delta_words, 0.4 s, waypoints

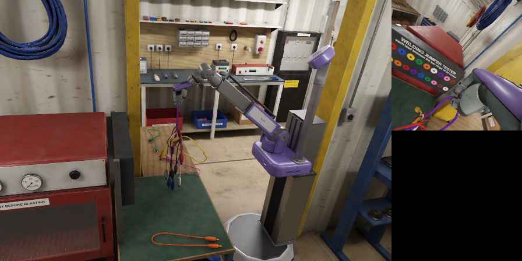R -62 582 1467, -17 99 -1, -98 -17 -8, 0, tips 15 41 122, 24 51 120, 6 48 123, -8 29 64, -17 31 57. Base. Camera 1157, 3 45 89, 100 -8 0

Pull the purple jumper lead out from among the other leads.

R up 2 tipaway 0t505536478i494483492m497481488r500501499l501500501
